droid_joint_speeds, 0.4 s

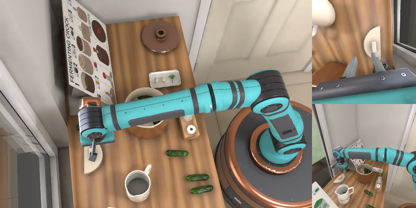R joints -10 22 77 0 81 91, 865 145 907, 0 0 -100, 99 16 0, 42. Camera 711 583 2224, -3 -42 -91, -100 0 4

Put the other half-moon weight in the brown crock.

[-0.01, 0.15, -0.11, -0.01, -0.04, 0.16, 0.62]
